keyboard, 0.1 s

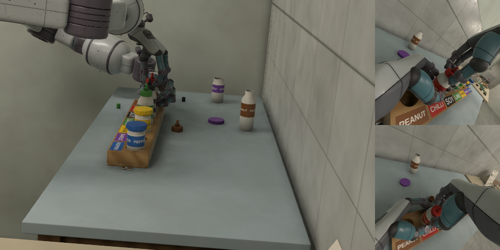R -91 407 1834, 0 100 0, 71 0 -71, 43, tips 22 26 153, 34 88 154, 9 89 155. L -90 475 1842, -29 31 -91, -95 0 30, 41, tips 22 -27 153, 34 -89 154, 9 -89 154. Base. Camera 554, 2 29 96, 100 -7 0

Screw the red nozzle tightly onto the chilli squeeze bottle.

R> q3 x1 L> x15
